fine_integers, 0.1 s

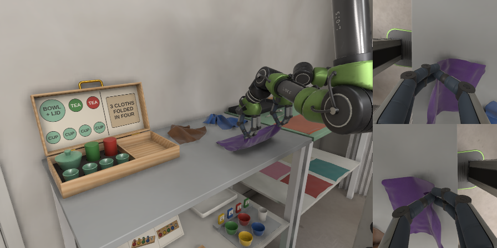R 343 -93 948, 1 0 -100, -100 2 -1, 0, tips 0 -8 144, 12 2 145, -12 4 146. L 340 134 948, 0 0 -100, 100 5 0, 0, tips 0 5 144, 12 1 145, -12 -4 146. Base. Camera -204 841 1290, 76 -57 -32, -60 -80 -1
34306,-9316,94777,-21942,22459,-119,0,0,-821,14410,1151,203,14541,-1151,421,14649,34032,13405,94785,21631,22749,19,0,0,493,14397,1151,100,14527,-1152,-399,14643,0,0,0

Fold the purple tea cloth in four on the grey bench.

35434,-9420,94852,-21941,22465,-115,0,0,1241,13242,1151,-1268,13690,-1152,-1398,13725,35260,13290,94958,21630,22752,15,0,0,-1540,13170,1151,1621,13620,-1151,1286,13768,-4,-14,-2
